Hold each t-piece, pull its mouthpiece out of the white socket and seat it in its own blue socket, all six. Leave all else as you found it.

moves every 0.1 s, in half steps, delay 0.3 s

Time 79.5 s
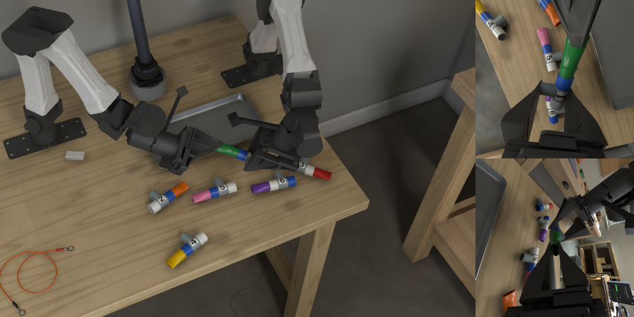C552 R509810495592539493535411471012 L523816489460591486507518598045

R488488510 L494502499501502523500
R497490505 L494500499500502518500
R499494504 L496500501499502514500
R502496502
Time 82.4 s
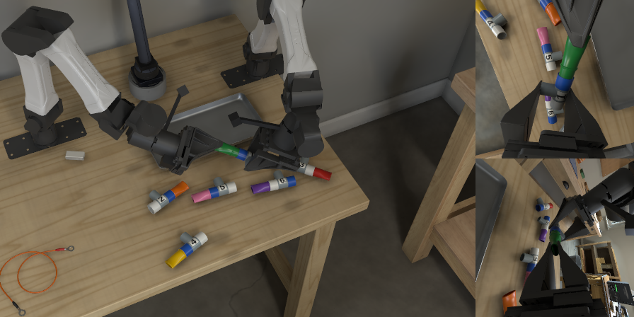C552 R510810495592539493536411472012 L523816489461591486506517598045

R477488501 L492498498501502515500
R472488504 L492502498500504518500
R478486506 L494504499501504523500
R488488508 L496502499501504523500
R496490507 L496500499500504518500
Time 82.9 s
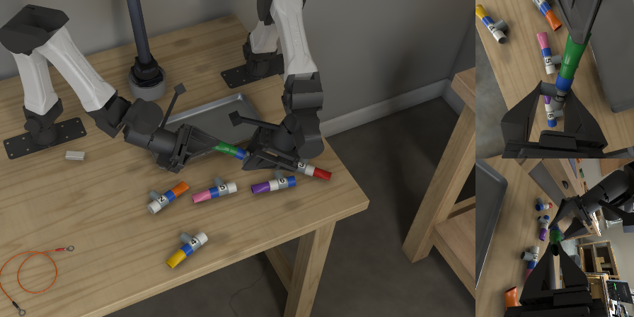C552 R507809495592539493535411472012 L522816489456589487506517598045

L496500499499504512500
R500498502 L498500500
hold
L500498500499500504500
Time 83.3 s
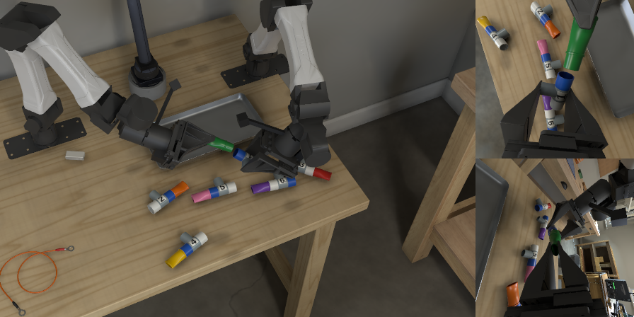C552 R505806496592538493535411472012 L522816489445583489506518598045

hold
hold
R507500497 L498500502
R513502495
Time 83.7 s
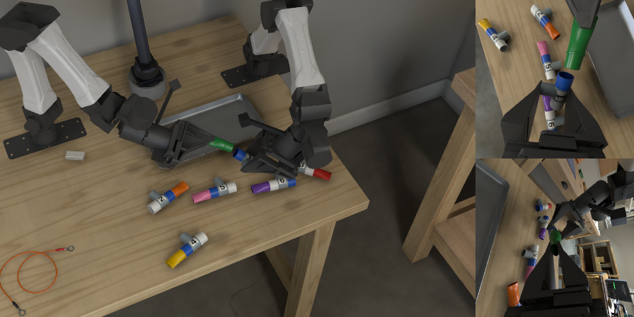C552 R505806496592539493535411472012 L522816489444582489506518598045

R517506496
R517508496
R509510496
R503516495
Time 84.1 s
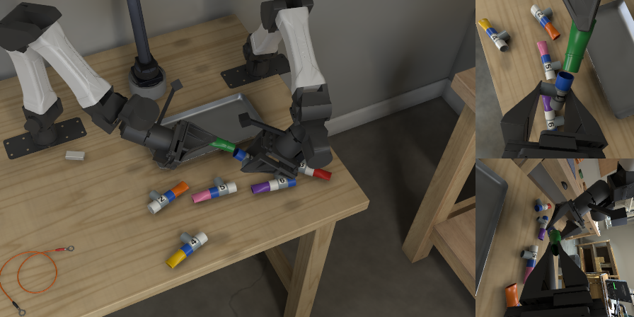C552 R507807496592539493536411471012 L522817489444582489506518598045

R499522496
R498526498 L498498500500500500500
R500522500 L498496502501500496500
R504514501 L500494502501498488500
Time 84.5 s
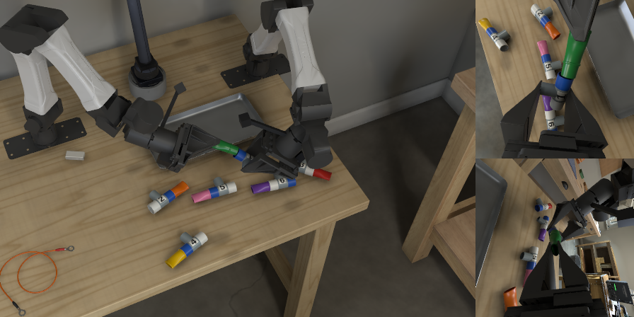C552 R508809495592538493535411472012 L522817489444582489506518598045

R506506501 L500492500498496481500
R508500502 L502490502499494477500
R508498502 L502492502498494481500
R506498501 L500494502499496485500
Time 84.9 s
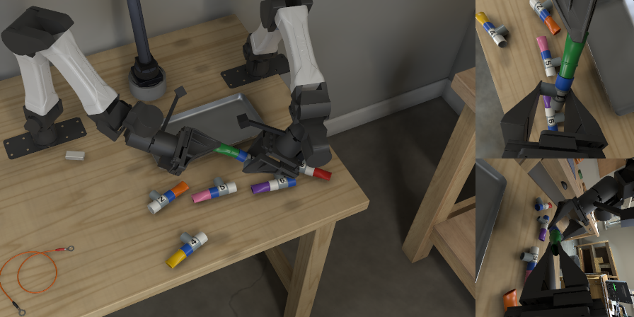C552 R509810495593537493534410472012 L523817489449585489507517598045

R504498499
hold
hold
R508502493500504500500 L466476507501500515500
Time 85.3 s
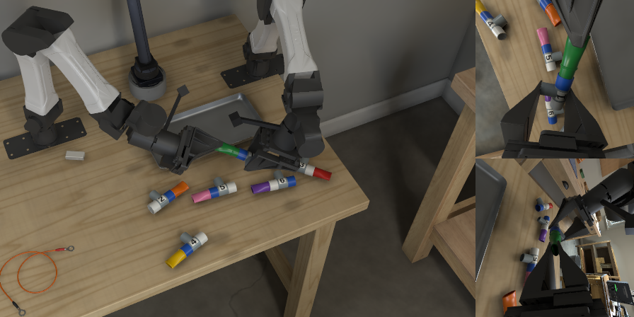C552 R510810495592539493536411472012 L523816490461591486507518598045

R513506486498506502500 L440460512502502527500
R516510483491508502500 L423444516504502540500
R516512481483506504500 L414434520506504550500
R514510483464498507500 L407426525508506559500
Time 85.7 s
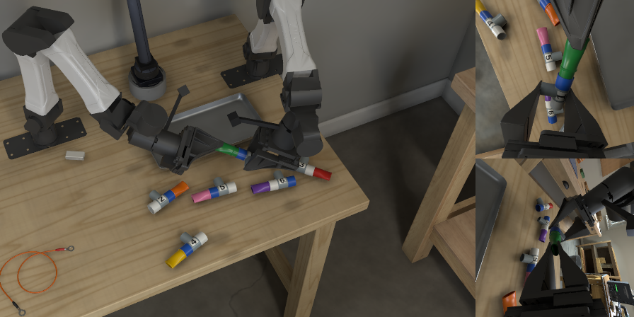C552 R511810495592539493536411472012 L522815490461591486507518598045

R510508482443488508500 L404422527509506565500
R508506483425480508500 L404420531512504570500
R507504485419478507500 L404420531513504572500
R507500487423478506500 L403420532514506568500
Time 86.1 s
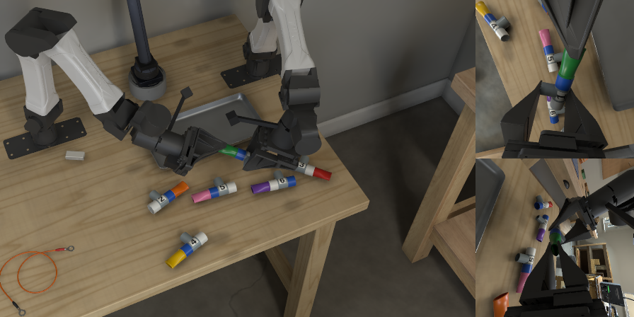C552 R512811494591539491538409483012 L521815489460590485507520598045

R509498488438484503500 L403420532513504562500
R509498488482502500500 L403420532513504556500
R508500490523518497500 L407426533512502550500
R505498495532518495500 L433448525512500539500
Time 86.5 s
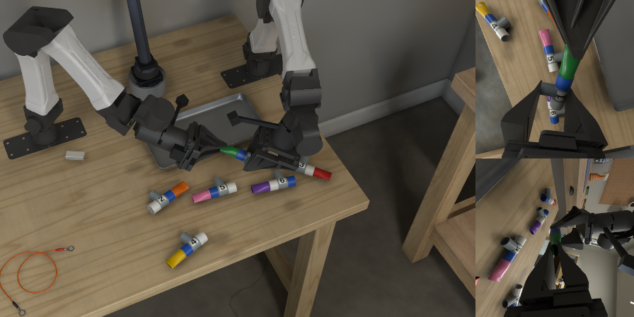C552 R512811494592539490540413530012 L521815489459590485508520598045

R500496498521512496500 L466474513511496527500
R498494500511506498500 L502498502506494509500
R496494501506502499500 L528516492504492493500
R496496501506500499500 L533518491502492490500
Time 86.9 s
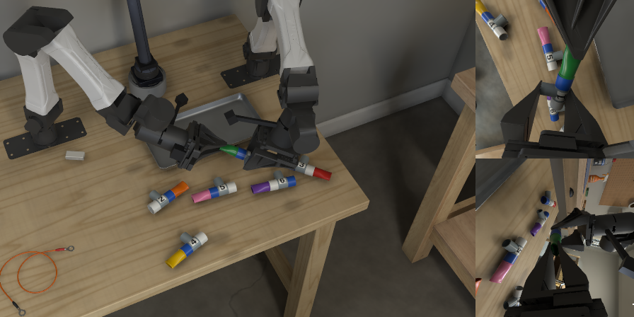C552 R512811495592539492540411522012 L522815490464592485509519598045

L524516491
R500496502504502499500 L509506494499496496500
R500498500 L497500495500496502500
L497500495
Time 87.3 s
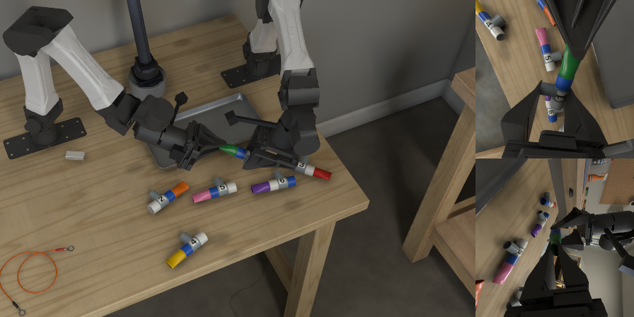C552 R512811495592539493540410520012 L524816490464592487507517598045

R502496500502502498500
hold
hold
R500496498502502498522
hold
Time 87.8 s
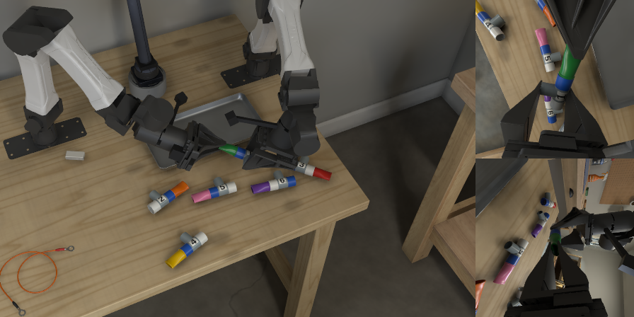C552 R512811495592539493540410520012 L523816490463592487507517598045

R502496498
hold
R496494499 L500500498500498500500
R486490499500502500500
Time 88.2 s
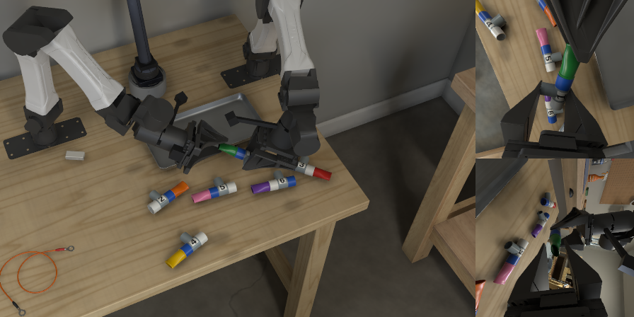C552 R512811495592539493540410519034 L523816489463592487506517598045

R465482503502504502500 L500502498497506497500
R441474506503506505500 L500502502493518494500
R433472508505508507500 L499506506486542491500
R441478510507508508500 L498510510477568485500
R459488508 L499516512472592480500
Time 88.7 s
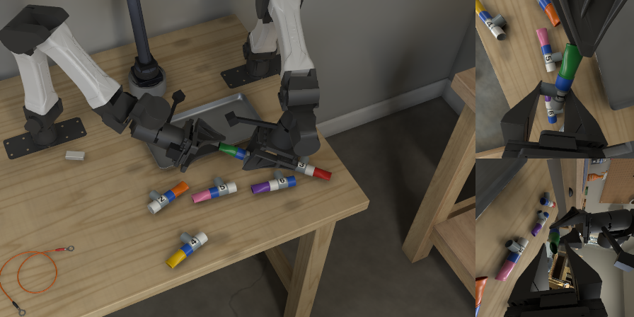C552 R508809496591540492540410518034 L523816490463592487509518598045

R478496506503504505500 L504518511469606475500
L509518506469612475500
R496502499 L514516501470614477500
L518516494472616478500
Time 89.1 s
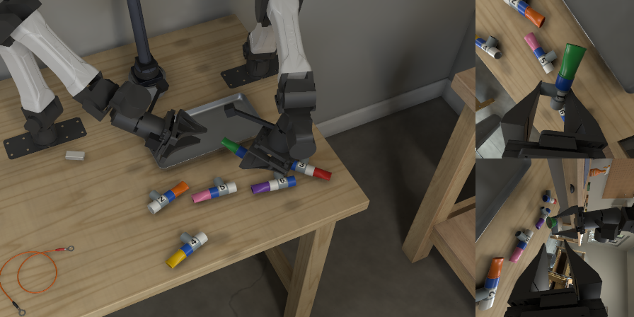C552 R499805497590542489543411515034 L522817491466593488545528585045

R498502500 L519516486472618478500
L519518477474616478500
L519518469476618479500
L519518461478620479500
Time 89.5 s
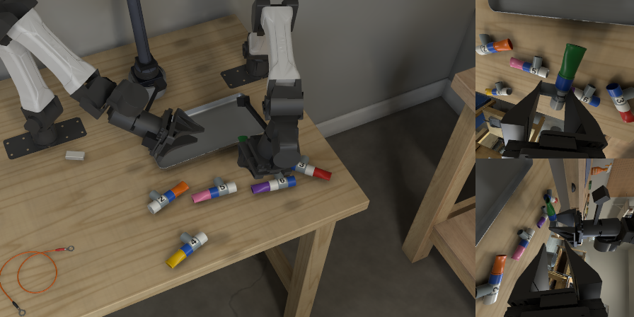C552 R498805497590543489544412514034 L525821491473596492595528517045

L514516454480620479500
L507516448482618480500
L500514443483618482500
L490516441486620481500
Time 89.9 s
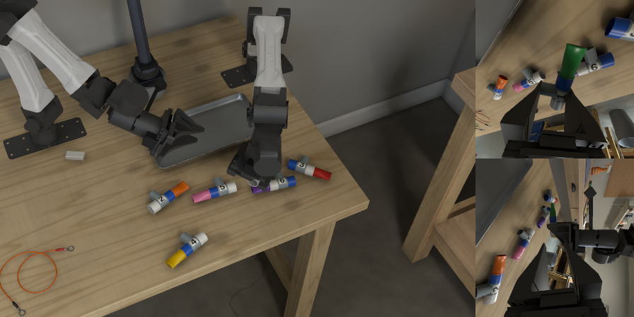C552 R498805497590543489544412514034 L528823486480598493586514451045

L482516441488620481500
L476524448489608483500
L475532456493588486500
L480540469496560489500
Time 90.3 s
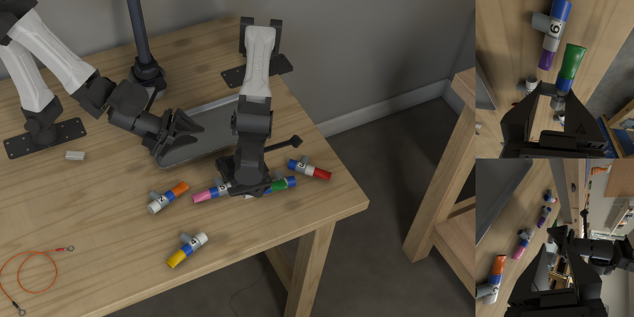C552 R498805497590543489544412514034 L528826475487599494529498404045

L489546483499534494500
L495542495
L498530498498506498500
L502518498
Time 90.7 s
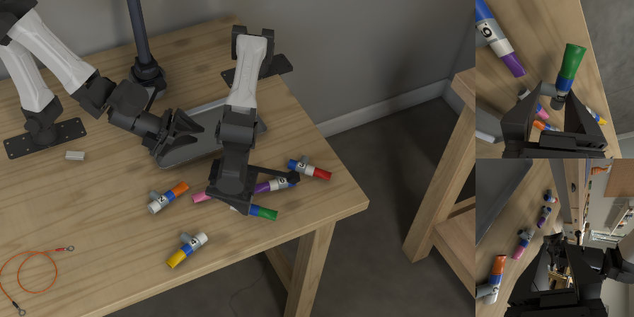C552 R498805497590543489544412514034 L524831467493600494470493405045

hold
hold
hold
L500500498500502500519
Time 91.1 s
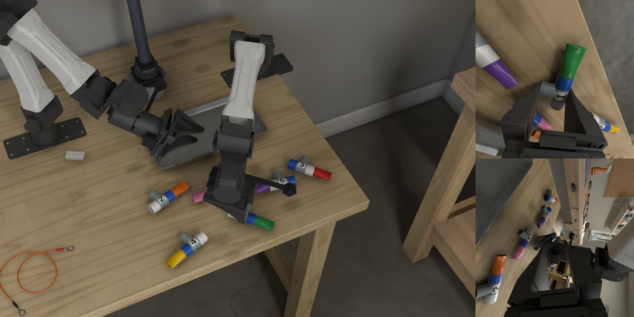C552 R498805497590543489544412514034 L523837466494600495464493407045

hold
hold
L500500498
L500494498
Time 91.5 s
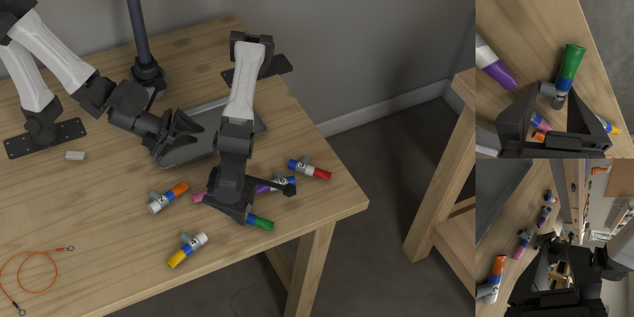C552 R498805497590543489544412514034 L523837466493600495464493407064

L500482498
L507464504500496498500
L516446510500490498500
L535438528500476500500
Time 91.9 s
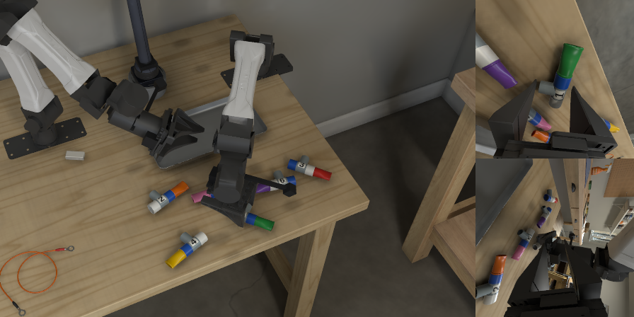C552 R498805497590543489544412514034 L523836466493600495464493407064

L557442547500458500500
L575454569502444498500
L584468585502434498500
L579482589500436500500
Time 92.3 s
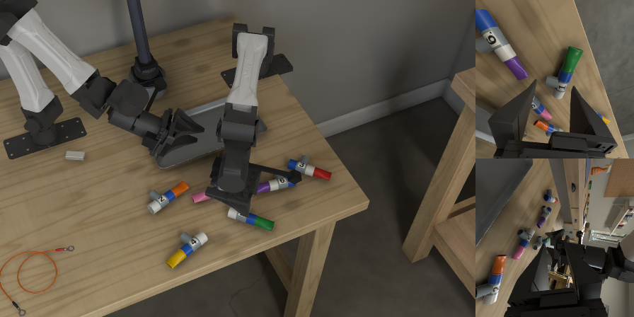C552 R498805497590543489544412514034 L527827469494600494473493404064

L564498581500444500500
L546510563500458500500
L527516538500474498500
L511512517498488498500
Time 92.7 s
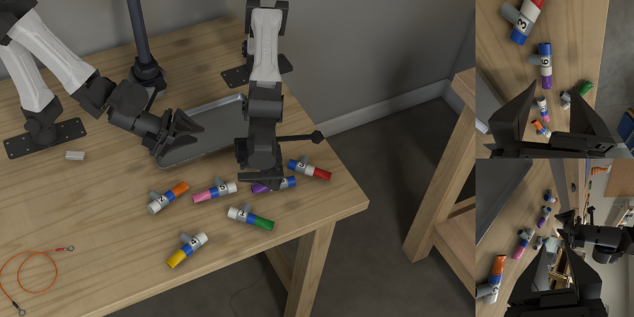C552 R498805497590543489544412514034 L541822484497600494512494401064

L505506505
hold
hold
hold
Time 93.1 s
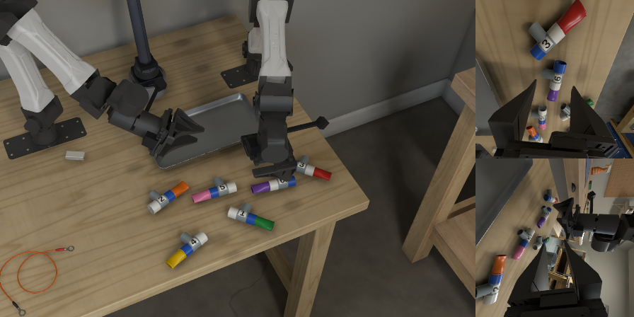C552 R498805497590543489544412514034 L546825491498600494527495404064

L500506502
L499518504498498498500
L501534504497498497500
L501544504497498497500
L499544504
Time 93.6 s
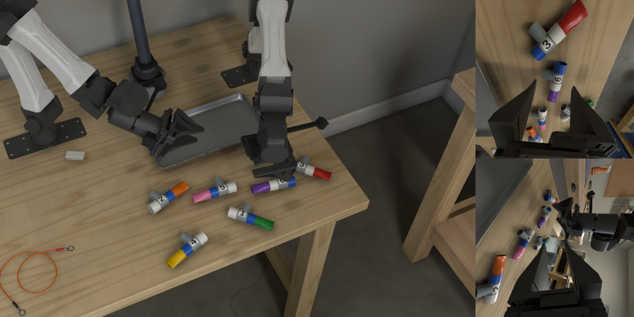C552 R498805497590543489544412514034 L546827491498600494527494404064

L500538502
L502528500
L502518500
hold
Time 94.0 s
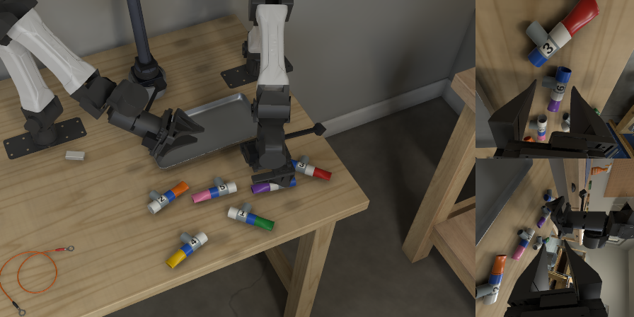C552 R498805497590543489544412514034 L545834492499600492527493404064

L502506500
hold
hold
L502508498
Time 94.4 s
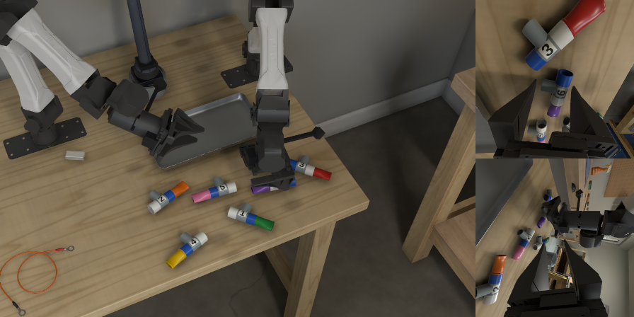C552 R498805497590543489544412514034 L545836492499600492527493404064

L503512497
L500512498
hold
hold
